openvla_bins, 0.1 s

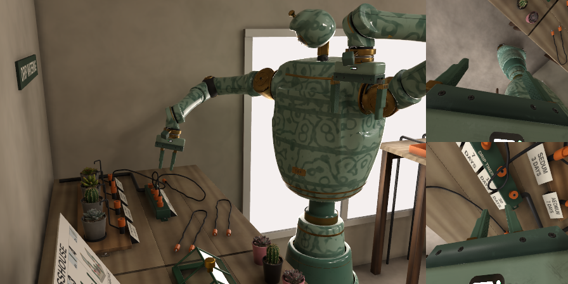R -186 97 1620, -18 98 10, -98 -18 -3, 32. L 355 -77 1014, 1 97 25, -64 -19 74, 110. Base. Camera 613, -1 -97 -25

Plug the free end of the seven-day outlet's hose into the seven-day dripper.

128 128 138 147 122 128 75 128 128 128 128 128 128 255 128 128 128
